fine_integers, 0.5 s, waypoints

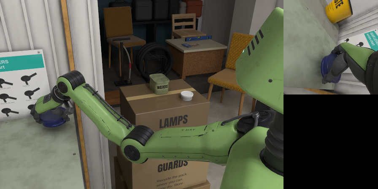R 758 -189 997, 24 -40 -88, 86 51 1, 86, tips 14 -6 125, 22 92 125, 4 99 125, -12 102 122. Camera 116 346 1483, 40 -80 -45, -89 -45 0
75755,-18888,99717,13370,23423,-3249,8624,1414,-559,12458,2188,9239,12545,392,9891,12540,-1244,10155,12167

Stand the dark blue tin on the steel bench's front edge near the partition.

75726,-18893,98574,13371,23424,-3248,7153,1415,2740,12658,1924,7343,12546,592,8290,12540,-1014,9168,12282
